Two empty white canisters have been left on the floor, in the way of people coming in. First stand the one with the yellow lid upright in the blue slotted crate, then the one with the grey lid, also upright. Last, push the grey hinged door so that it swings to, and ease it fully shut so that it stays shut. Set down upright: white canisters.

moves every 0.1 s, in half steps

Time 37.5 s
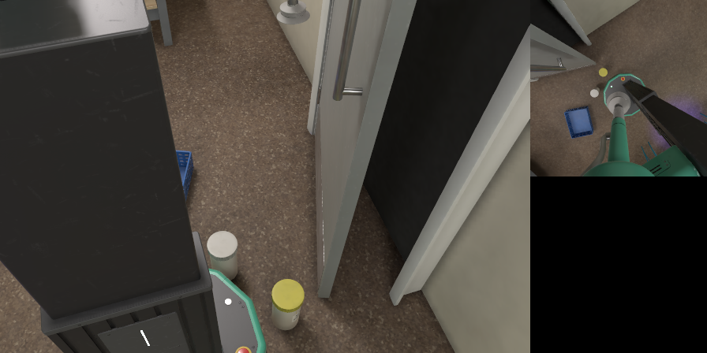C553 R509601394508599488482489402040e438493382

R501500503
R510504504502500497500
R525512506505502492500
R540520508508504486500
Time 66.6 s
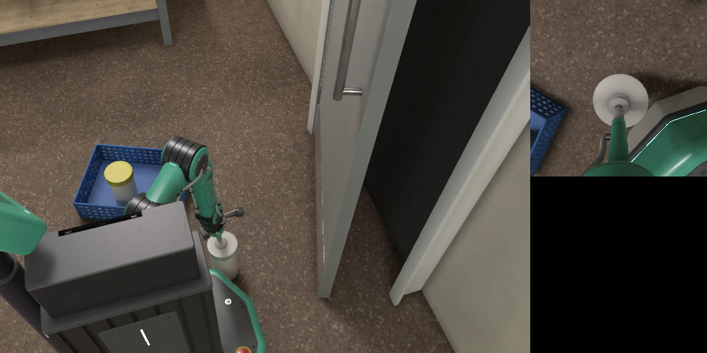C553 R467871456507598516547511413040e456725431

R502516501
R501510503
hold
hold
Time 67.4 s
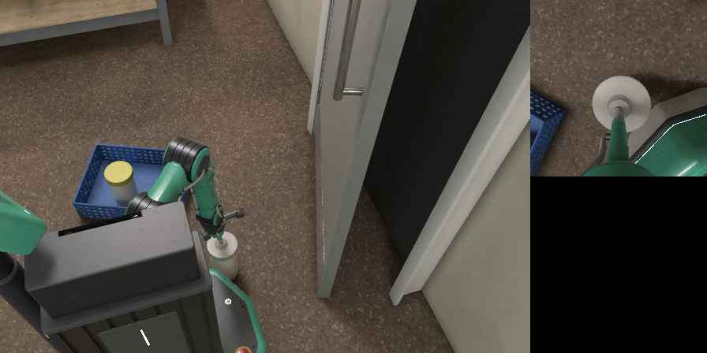C553 R467873457507598516547511413000e456727433

hold
hold
hold
hold
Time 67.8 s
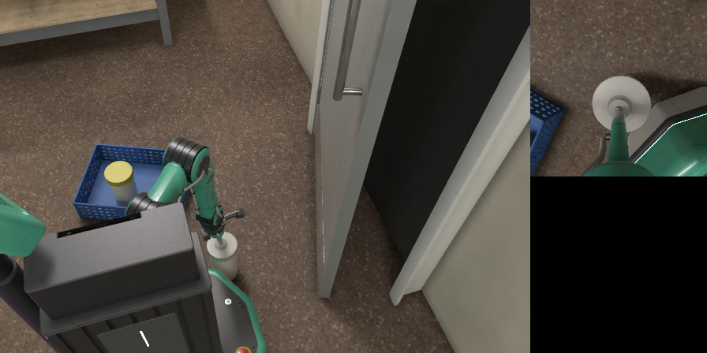C553 R467873456507599516547510413000e456727433

hold
hold
R500502500
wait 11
R499486502
R498466503
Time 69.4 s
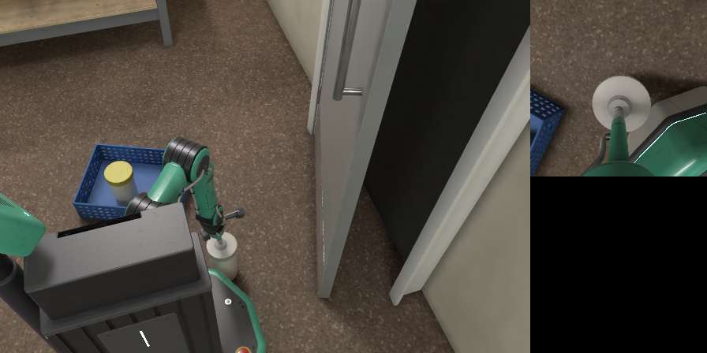C553 R467872456507599515547510412000e456726432

R493442512503496499500
R485432517503492499500
R488448516
R491476511500496500500
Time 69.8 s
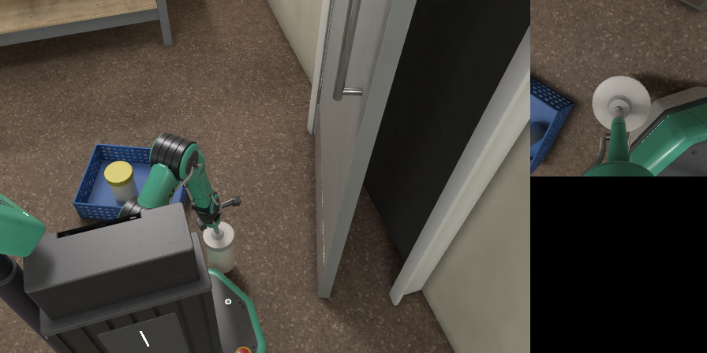C553 R464859459507598516550511414000e451716427

R492488509502496501500
R491488511502496501500
R492488509502496501500
R492488509503496499500
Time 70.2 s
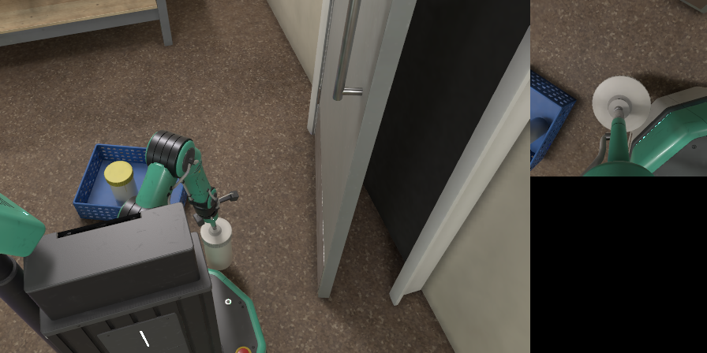C553 R463857461506599516553510416000e449714426

R491488511503496499500
R492488509503496499500
R494488510
R495488508501496498500
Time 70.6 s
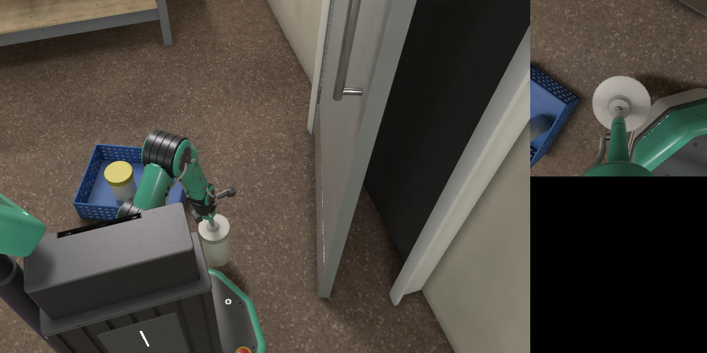C553 R461854462506598517555511417000e447712425

R492488509500496500500
R475478525502492501500
R453466549502482501500
R439462564502476501500
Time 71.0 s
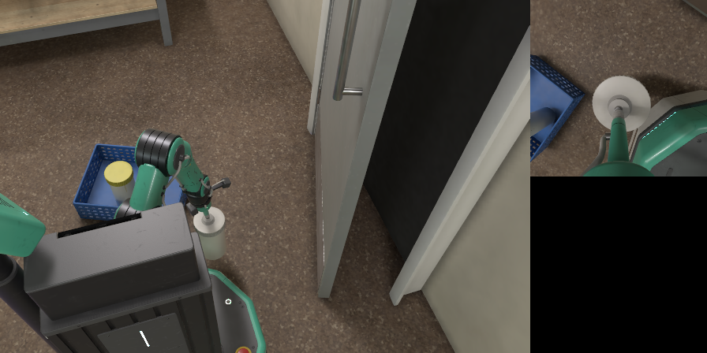C553 R455848468505598517561511422000e443709424

R433466569502476501500
R431474570503478499500
R430478572503478499500
R431482570502480501500
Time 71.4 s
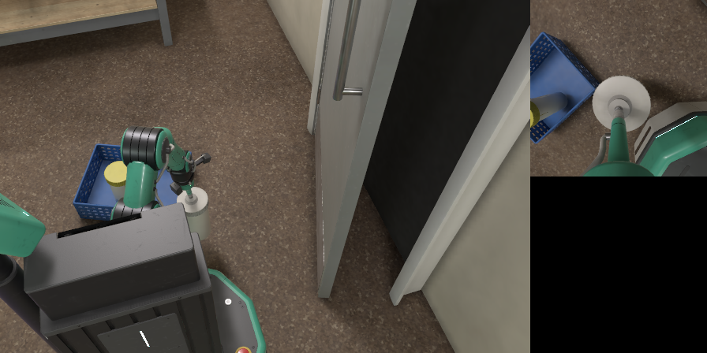C553 R441842484502598518574510434000e435710427

R430484572503480502500
R430488572503482502500
R431492573502484501500
R431494573502484501500
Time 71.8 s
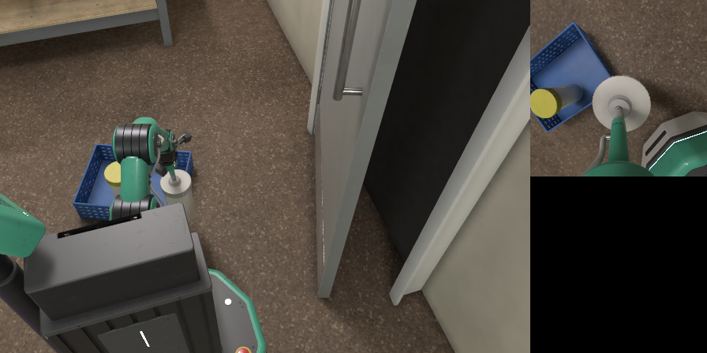C553 R425839500500598517583510445000e428714434

R431496573503486502500
R430498572503486502500
R430500572503486499500
R433500569503488499500
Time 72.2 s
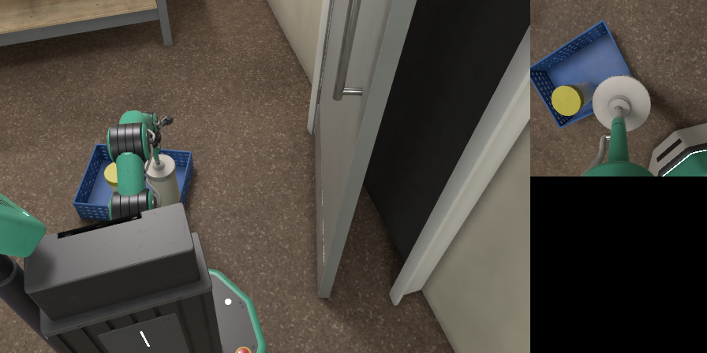C553 R412839514498598517588510453000e421723442

R443500561503492502500
R455500550503494502500
R469500535503494502500
R483500520
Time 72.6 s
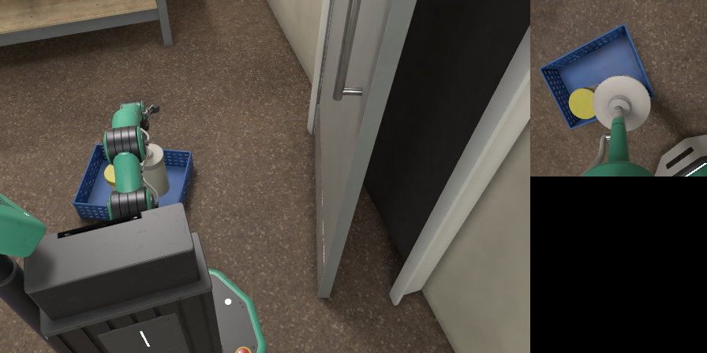C553 R400839526497598517591510459000e417732447

Re497494505
R499502502
Re499492502
hold
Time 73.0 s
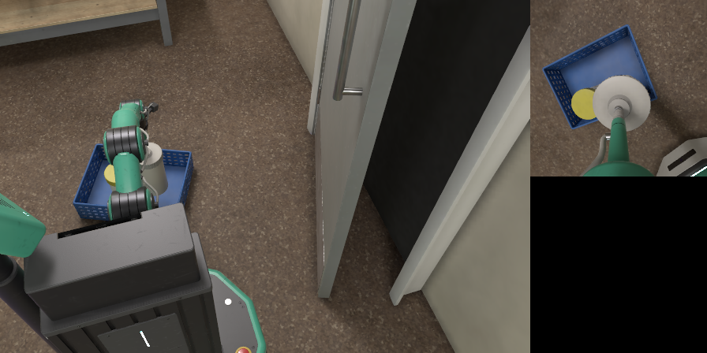C553 R399839527496598518591511459000e416732448

hold
hold
R501502503
R501518503
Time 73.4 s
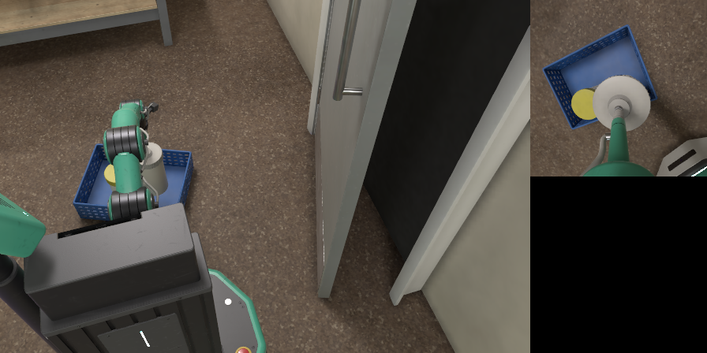C553 R399839527496598518591511459000e416732448

R502538504
R503562507
R503580507
R501592503
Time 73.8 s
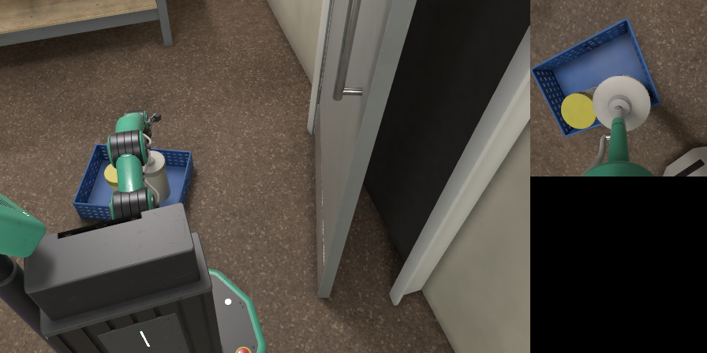C553 R399851528496598517591511459000e416741451

R501590503
R499574502
R499556502
R501538503
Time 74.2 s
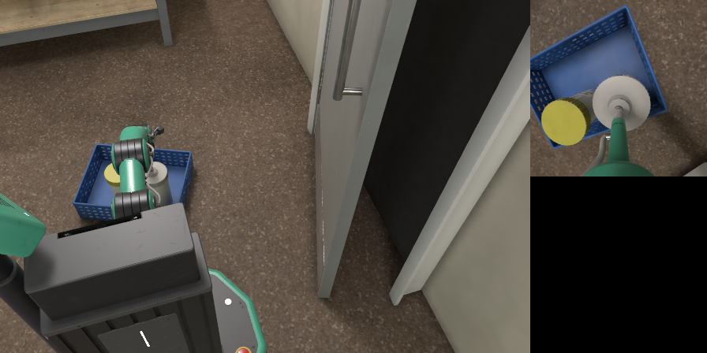C553 R399869528496598518591511459000e415752455

R502526501
R499514502
R499508502500502500530
hold
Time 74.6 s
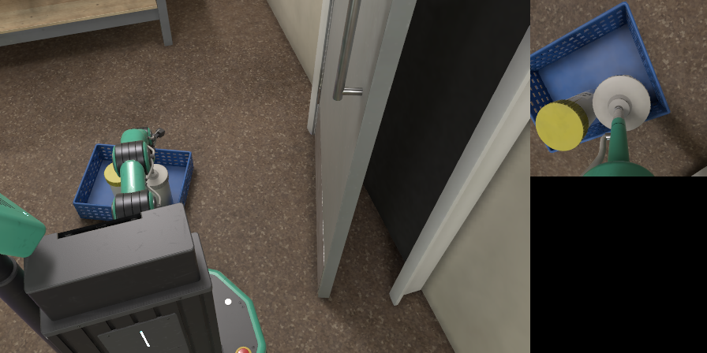C553 R399871528496598518590511459000e415755455

hold
hold
hold
hold
hold
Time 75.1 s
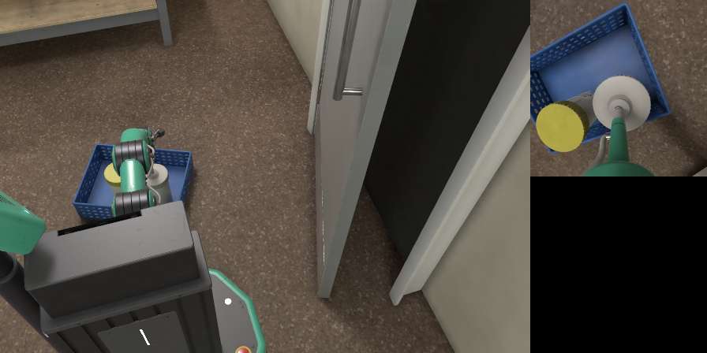C553 R399871529496598518590511459040e415755455

R504486493
R506466490
R515440488502502501500
R528424485502504501500
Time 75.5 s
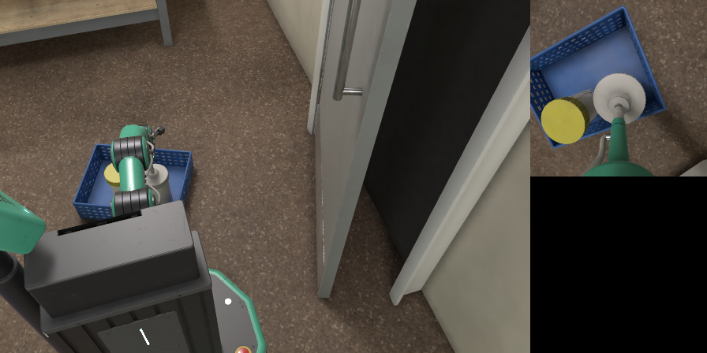C553 R400867527496598518590511458040e416747453

R546418484504508500500
R561424481507512500500
R574432483510516499500
R584444482510518499500
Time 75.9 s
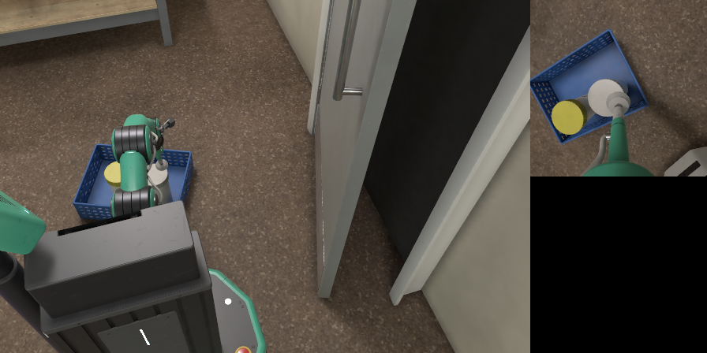C553 R413848523498597525586514451040e423729446

R592454484508520498500
R596462486509520496500
R597466485512522496500
R596464482513522494500
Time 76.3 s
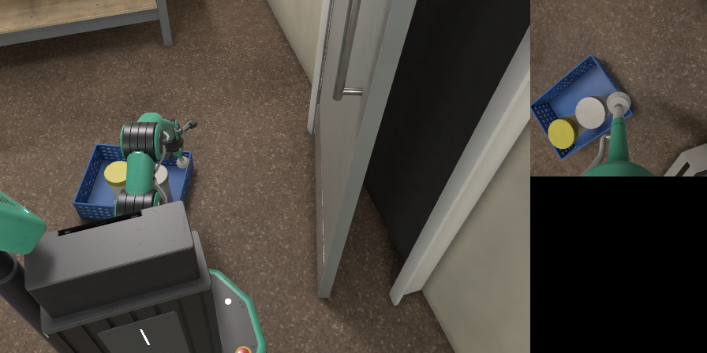C553 R434839519504594533578517440040e431719439

R595466479511522493500
R595466476512524491500
R594468469512524491500
R594466467511524490500
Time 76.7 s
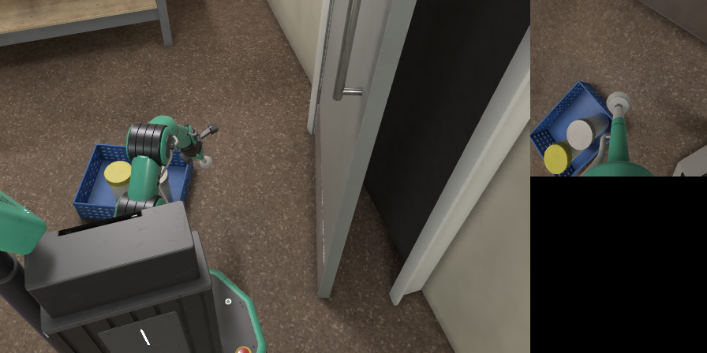C553 R455832514515590540568520429040e437713431

R592468463510524487500
R591468460511524486500
R590470454511526486500
R586470452508526486500
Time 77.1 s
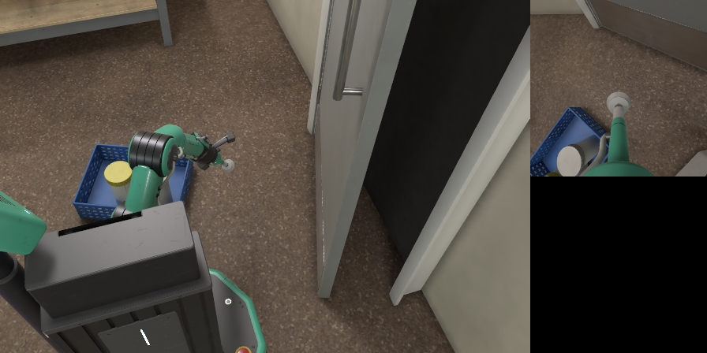C553 R474825504531585543555521419040e441710421

R584470449507526485500
R583472446505526484500
R583472443505526484500
R579472438505528484500
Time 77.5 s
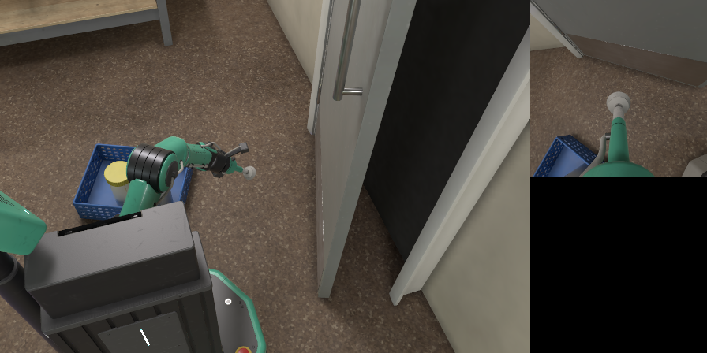C553 R493819492548579540541520411040e442710411

R574472433503528483500
R571474431501526484500
R566474428498528485500
R564474424498528485500
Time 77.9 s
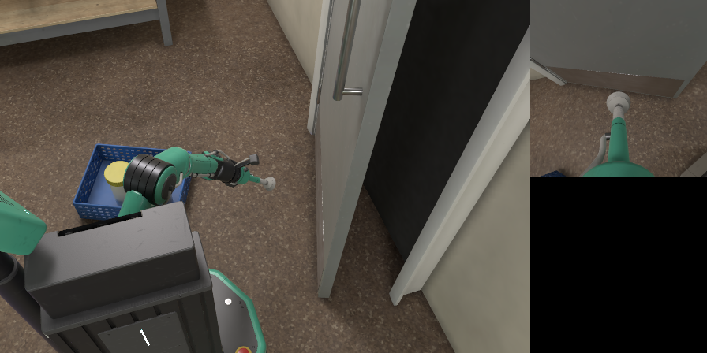C553 R508813477564571529524517405040e442709404

R565474425498528485500
R569474427497528486500
R572472437496528488500
R579472448497526489500
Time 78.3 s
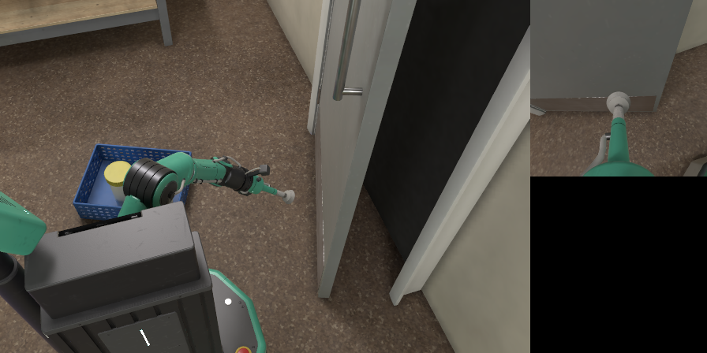C553 R523807461575565514506514401040e443709401

R580474463496522491500
R573478477497516493500
R557482488498512496500
R535488496
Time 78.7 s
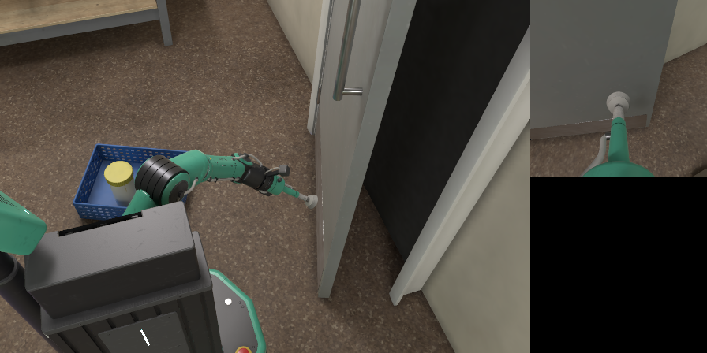C553 R538803455579562503494512401040e449710404

R517492499
R504498500500502500500
hold
hold
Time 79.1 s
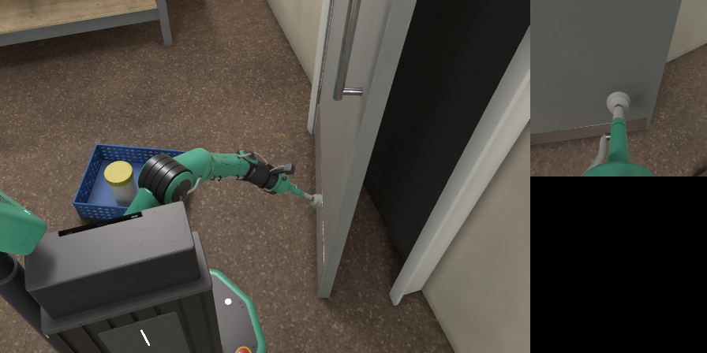C553 R541802455579562501492512401040e450710404

hold
hold
hold
R500498500
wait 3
R517500499
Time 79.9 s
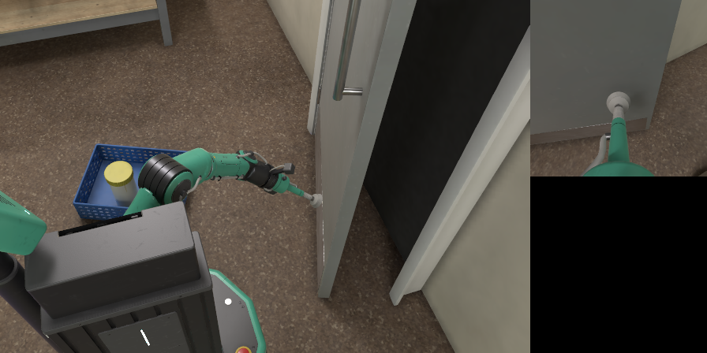C553 R541801455579561501492512401040e450710404

R533500500500504500500
R535500501
R529500502500502500500
R528498501501502498500
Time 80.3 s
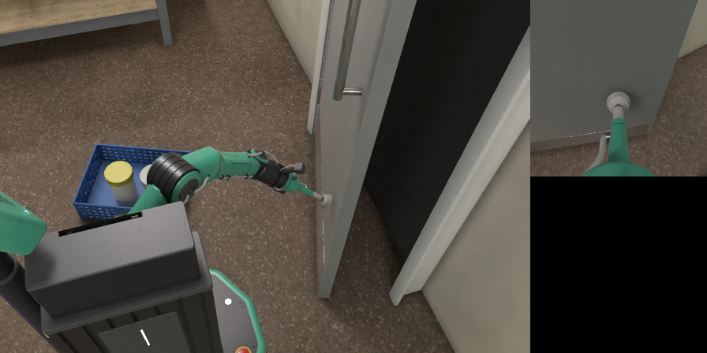C553 R549802455579562499490512401040e453711407

R525498501
R526500500499498497500
R533498500499496497500
R543498499501494498500
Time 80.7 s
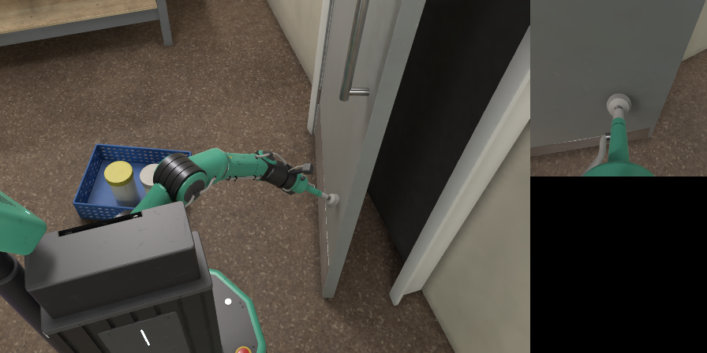C553 R555802455580560500492512401040e456713408

R549500500501494498500
R557498500499494497500
R562500503499492497500
R563498504501490498500
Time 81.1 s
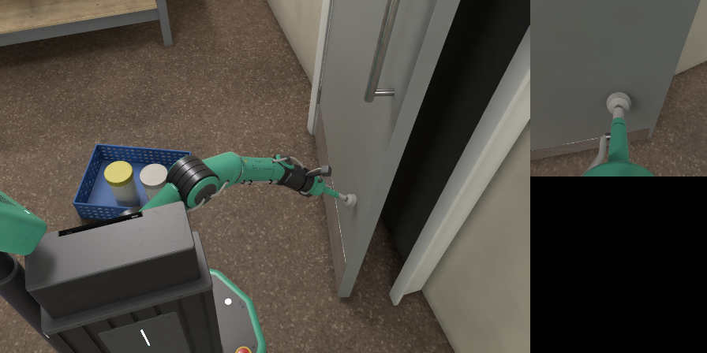C553 R566802455581559504496512401040e463716408

R562498506501490498500
R561498507499490497500
R561500507499490497500
R559500508502490497500
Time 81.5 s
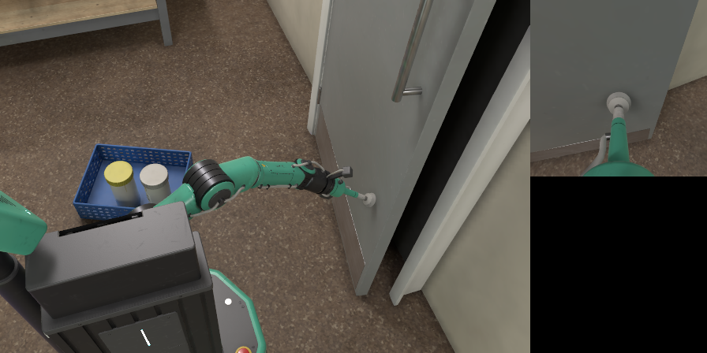C553 R580802456581558510504512401040e471720409

R556498509502490497500
R550498510499490497500
R544498509499492497500
R539498510501492498500
